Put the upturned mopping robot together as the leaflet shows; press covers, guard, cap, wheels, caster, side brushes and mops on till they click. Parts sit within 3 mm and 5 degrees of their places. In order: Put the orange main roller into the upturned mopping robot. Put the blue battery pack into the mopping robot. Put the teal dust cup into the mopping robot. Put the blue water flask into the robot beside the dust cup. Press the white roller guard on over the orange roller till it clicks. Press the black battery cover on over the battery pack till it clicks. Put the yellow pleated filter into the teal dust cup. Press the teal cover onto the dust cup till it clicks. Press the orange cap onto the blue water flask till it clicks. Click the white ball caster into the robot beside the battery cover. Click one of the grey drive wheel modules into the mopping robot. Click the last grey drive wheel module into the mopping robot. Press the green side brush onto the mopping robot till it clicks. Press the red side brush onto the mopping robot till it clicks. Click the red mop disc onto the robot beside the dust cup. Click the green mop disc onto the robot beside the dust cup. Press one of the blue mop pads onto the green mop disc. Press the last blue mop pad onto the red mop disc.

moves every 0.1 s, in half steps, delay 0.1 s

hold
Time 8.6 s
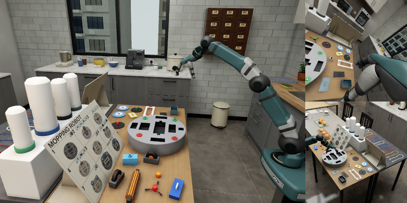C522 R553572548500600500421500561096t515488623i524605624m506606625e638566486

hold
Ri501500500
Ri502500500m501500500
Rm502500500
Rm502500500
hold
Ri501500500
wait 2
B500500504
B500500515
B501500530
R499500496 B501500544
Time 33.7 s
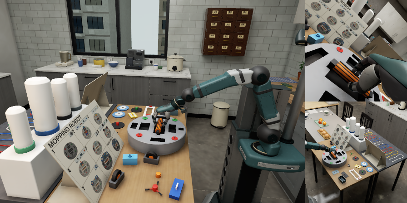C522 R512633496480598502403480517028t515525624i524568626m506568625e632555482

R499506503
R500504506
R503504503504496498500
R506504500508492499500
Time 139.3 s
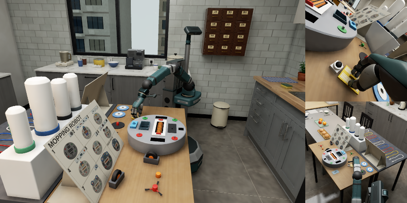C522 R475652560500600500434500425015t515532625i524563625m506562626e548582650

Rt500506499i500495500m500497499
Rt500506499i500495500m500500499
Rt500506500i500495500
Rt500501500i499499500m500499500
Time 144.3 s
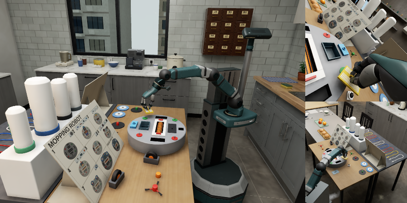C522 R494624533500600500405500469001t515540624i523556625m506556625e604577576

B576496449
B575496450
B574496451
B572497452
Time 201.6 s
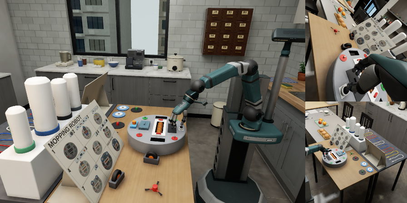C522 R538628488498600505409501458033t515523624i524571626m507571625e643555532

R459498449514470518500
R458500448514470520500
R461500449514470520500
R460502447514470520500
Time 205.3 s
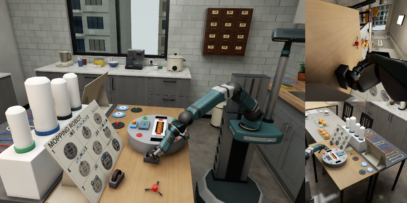C522 R502646443431570518475500403015t515529625i524558626m506559625e615582507

Rt503527490i497489495m499489495
Ri498487495m499488495
hold
hold
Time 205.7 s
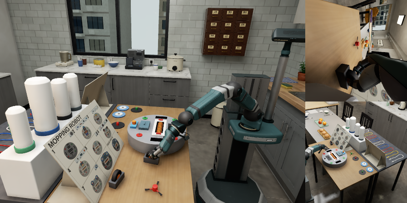C522 R502646443431570518475500403012t515532624i524559625m506559625e615582507

Ri497487495
R500496500
R502476499
R501448497
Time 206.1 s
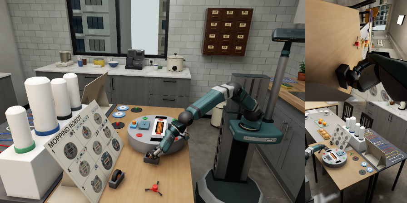C522 R502645443431570518475500403012t515531624i524559626m506559625e615582507

R502418495500498500500
R502402489
R504398473500496500500
R507408458500494500500
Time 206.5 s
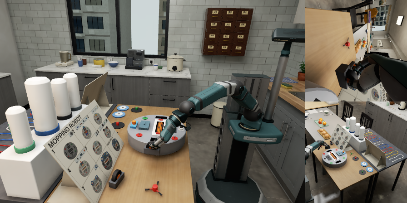C522 R502631442431570517476500403012t515531624i524559626m506559625e617579508

R510438449500492500500
R510470449500494500500
R504490466500496500500
hold
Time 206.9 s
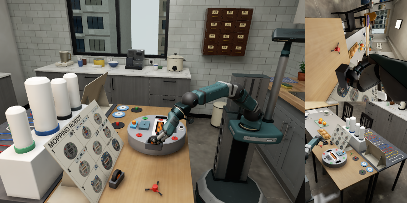C522 R504618431431571514480500402012t515532624i524559626m506559625e616583504

hold
R502500499
hold
hold
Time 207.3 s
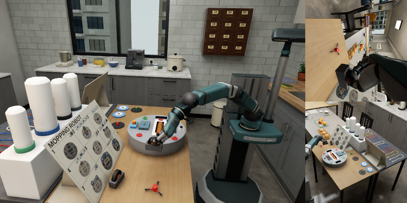C522 R504618430431571514481500402012t515532624i524559626m506559625e615584503

hold
B497500505
B487500518
R503498501 B475499537
R503496503 B464498553
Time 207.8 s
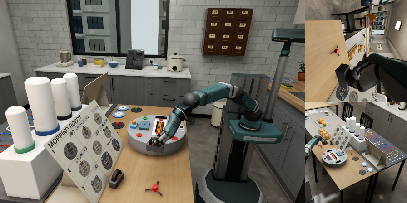C522 R507618428430571513483501402012t515532624i524559626m506559625e617584504

R504496499 B458498561
B458498559
B464498553
B474499540
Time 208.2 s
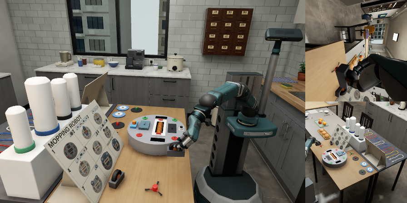C522 R530617420429571501499500400012t515532624i524559626m506559625e627584511

B486500519
R496502500 B490500495
R496502500 B482500474
R497498506 B468501456
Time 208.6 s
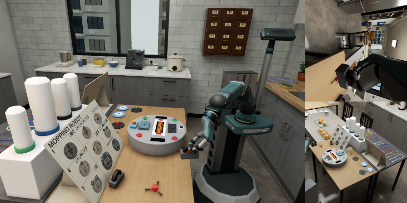C522 R540618418429571496506500400012t515532624i524559626m506559625e630584516

R497494508 B457502444
B454502441
B458502447
B469501460
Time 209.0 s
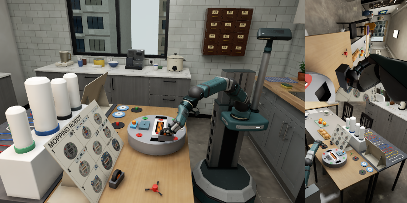C522 R516617456429571507491500400012t515532624i524559626m506559625e620584539

B483500479
R502500495
R502502495
R500500500
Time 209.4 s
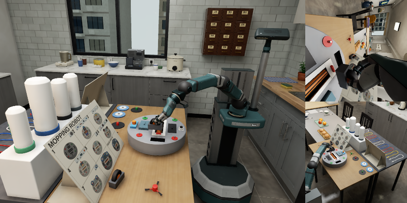C522 R506617476430571512483500401012t515532624i524559626m506559625e616584552

hold
hold
R506500481500498500500
R510500462500494500500
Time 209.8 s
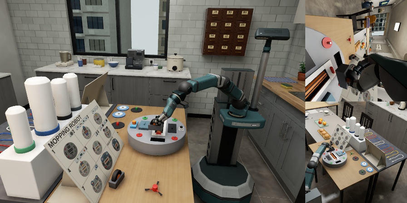C522 R507618475430571512484500401012t515532624i524559626m506559625e616584551

R513508447501492502500
R515514446501492502500
R511520460
R507522478500498500500
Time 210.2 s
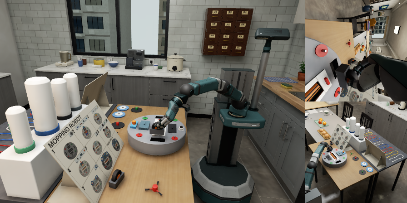C522 R509619466429570509488501401012t515532624i524559626m506559625e614591546

R503520490
R502512495
R502506499
R501504502
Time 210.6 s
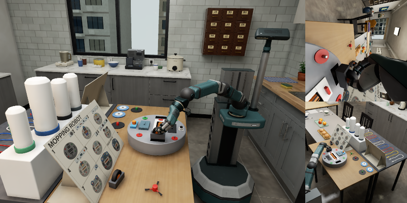C522 R510623463429570508490501401012t515532624i524559626m506559625e614593545

hold
hold
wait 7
R500502500
R498506501
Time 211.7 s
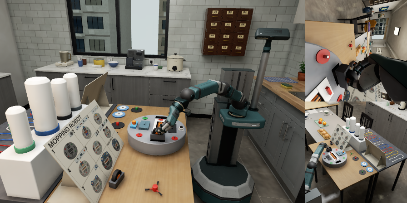C522 R510624463429570508490501401012t515532624i524559626m506559625e614592545

R498510501
R500512500t501525490i497486494
R501512502
R501510502
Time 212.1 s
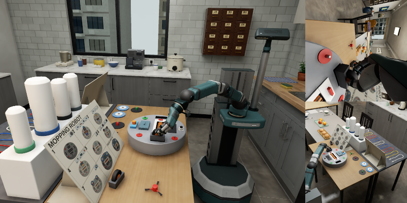C522 R509626463429570508489501401012t515532624i524559625m506559625e614592545

R500504500
hold
hold
hold
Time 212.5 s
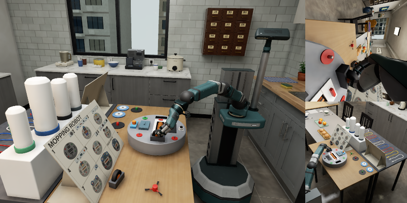C522 R509627463429570508489501401012t514532624i523558625m506559625e614592545

R501504502t503528489i498485494m500486493
R500510500t504530487i497484493m500485492
R500514500t503531487
R503514501
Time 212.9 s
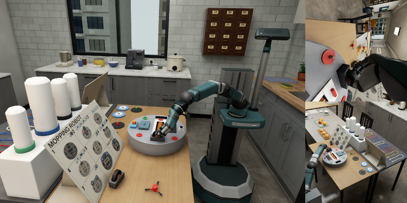C522 R509629463429570508489501401012t515532624i524558625m508559625e614592545

R503514501m497486493
R500518500i498484494
R500522500
R500522500
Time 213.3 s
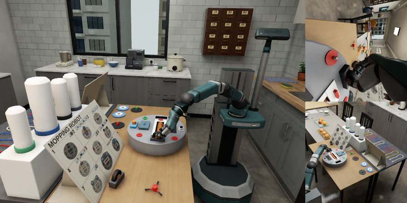C522 R510631463429570508489500401012t514532624i523558625m507558625e614592545

R500528500
R498540501502500499500
R498548501
R497548499t505531486
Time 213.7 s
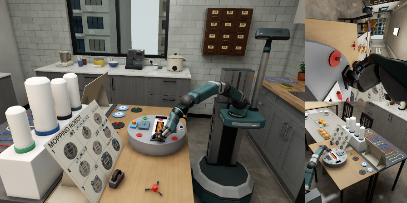C522 R510633463428569507490500401012t513532624i524558625m507558625e615591545

R498540501
hold
R496526499
R496514499t504524492i498488496m499489495
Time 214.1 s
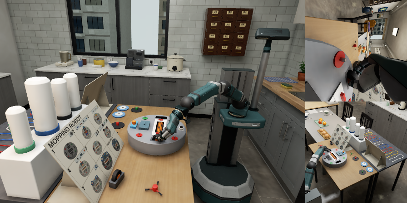C522 R510635463428569506490498401012t513532624i523558625m507558625e615591545

R496504499t501508498i499496499m499496499
R498498501t500499500i500501500m500501500
R498498501t499497500i500503500m500503500
Rt499496500i500505500m500505500
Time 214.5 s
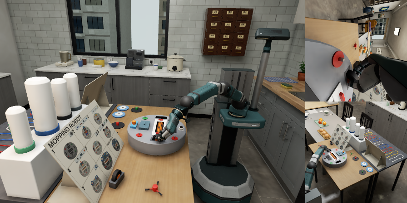C522 R510634463429570508490500401013t514530624i523558626m507559625e615592545

Rt500495500i500508500m500508500
Rt501497500
R500500500t501500500i501503500m500503500
R500488500t501501500
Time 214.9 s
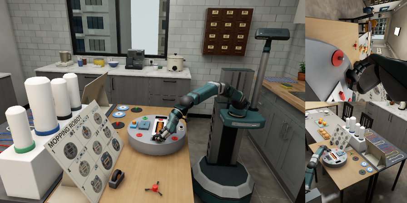C522 R509634463429570508490501401025t513526624i523565626m507565625e614592545

R500464500
R500448500497504497500t501497500i500503500m499503500
R499450503488512491500
R495464504482518485500
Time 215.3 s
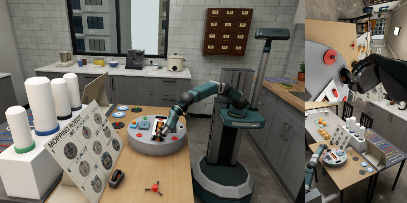C522 R510628463430571508489500401027t515526624i524567626m507568625e614592545

R495476504477522483500m500501500
R495486504474524482500
R496492506474524480500
R496494506476524479500
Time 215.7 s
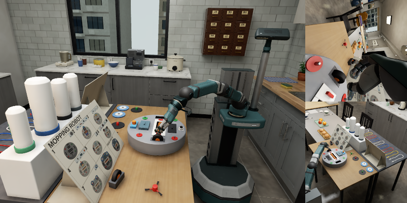C522 R509622464440580506474487404032t515523624i524570626m506570625e613593545

R496496506476524481500
R496494506474524482500
R496494506474524482500
R496496506476522481500
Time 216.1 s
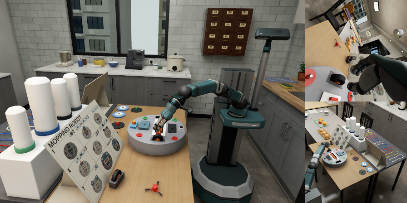C522 R509622465453588500455475414032t515523624i524570626m506570625e612593546

R496498506476524481500
R496498508474524482500
R496498508474524482500
R496498508474524482500
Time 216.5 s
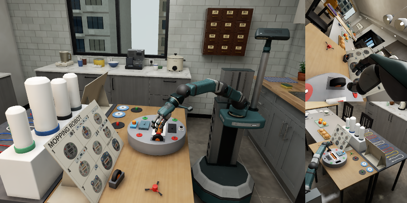C522 R508621465463593491440469426032t515523624i524570626m506570625e612593548

R496498506474524482500
R496498508474524482500
R496500508474524482500
R496500508474522482500
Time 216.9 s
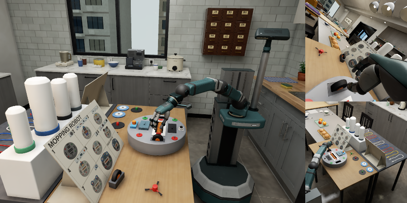C522 R508621466475594477422466447032t515523624i524570626m506570625e612590549

R498500507474522482500
R496500508474522482500
R496500508472522482500
R496500508475520483500
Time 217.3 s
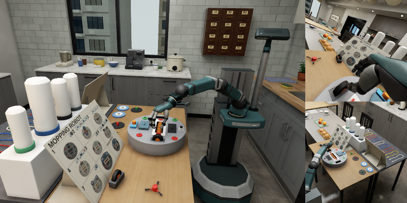C522 R508621467482591463411470467032t515523624i524570626m506570625e613588551

R498500507481516488500
R499502504488510491500
R499502503494506496500
hold
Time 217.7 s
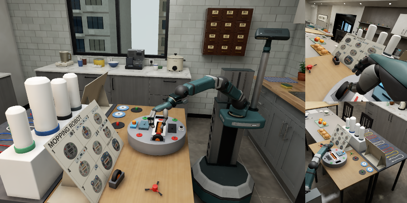C522 R507621468486587453405475482032t515523624i524570626m506570625e613586552

hold
hold
R502498499500500500500 B502500499
B508500497
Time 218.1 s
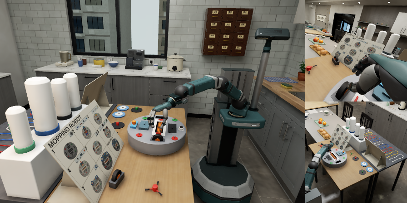C522 R507621468486587452405475483032t515523624i524570626m506570625e613586553

R499500498 B518500495
B529500494
B539500493
B547500491
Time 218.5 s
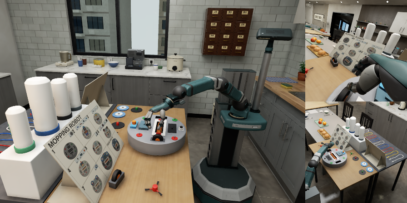C522 R503621464485586452404475486032t515523624i524570626m506570625e611586547

B554500487
B561500484
B566499481
B570499479
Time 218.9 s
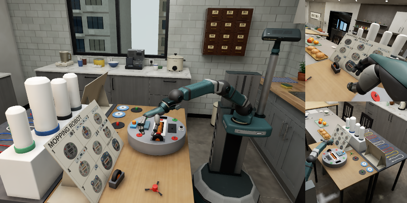C522 R494621448483586453404475490032t515523624i524570626m506570625e607586528

R499500503 B571499479
B571499480
B570499479
B567499480
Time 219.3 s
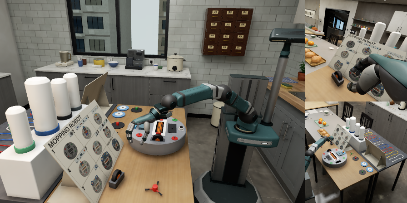C522 R483621432480587454403475495032t515523624i524570626m506570625e599586503

B561499481
R502500499 B555500482
B548500485
B540500487
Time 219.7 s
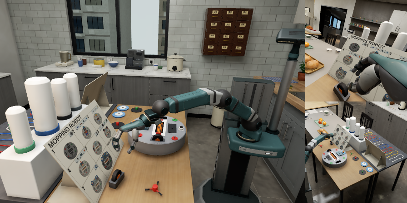C522 R470621415478587455403475501032t515523624i524570626m506570625e590586481

B530500489
B520500493
B510500496
hold
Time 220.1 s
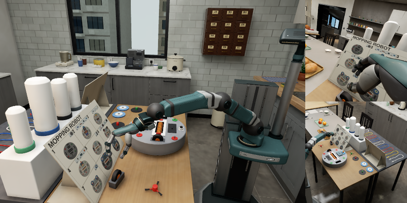C522 R464621409476587456403475503032t515523624i524570626m506570625e585586470

hold
hold
R500500500
hold
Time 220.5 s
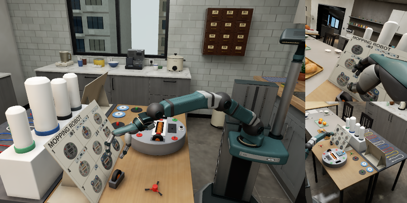C522 R464621409476586456403475503032t515523624i524570626m506570625e585586469

hold
hold
hold
R501500502494504499500
R499500503488508496500
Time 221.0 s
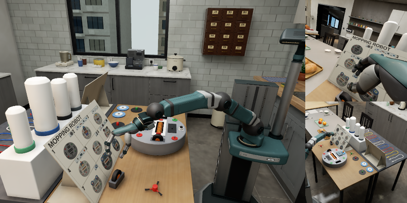C522 R464621409476587456403475504032t515523624i524570626m506570625e585586470

R500502504481514493500
R500504504478516490500
R501506506475518490500
R501510506474520488500
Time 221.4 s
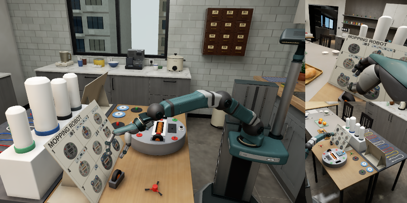C522 R464621410476582448403481515032t515523624i524570626m506570625e586584470

R501518506474520488500
R501524506475518490500
R501538506476518491500
R500548504479514492500
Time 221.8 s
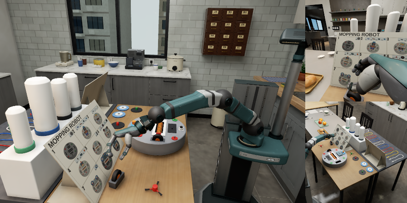C522 R464624411474573437405493531032t515523624i524570626m506570625e587583471

R499550503488508496500
R499540503496504498500
R501522502
hold
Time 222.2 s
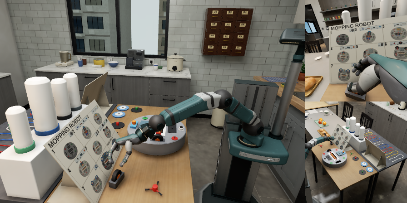C522 R464633411472567431407500538032t515523624i524570626m506570625e586583471

R500500500500500500500
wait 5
R502500499
hold
hold
hold
R499512498502498499500
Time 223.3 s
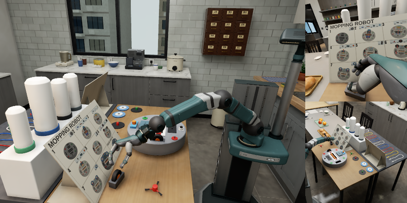C522 R464634411472567431407500538032t515523624i524570626m506570625e586584471

R498526497503498498500
R498534497
R499532498
R500530500
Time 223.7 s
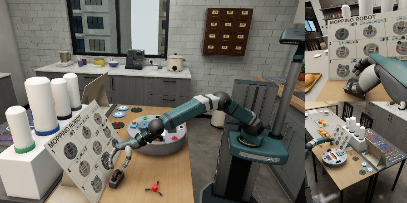C522 R464640410473568432407501537032t515523624i524570626m506570625e585585471

R500530500t500504500i500494499m500495500
R500526500
R500518500t500504500i500494500m500495500
R500510500t500503500i500496500m500495500
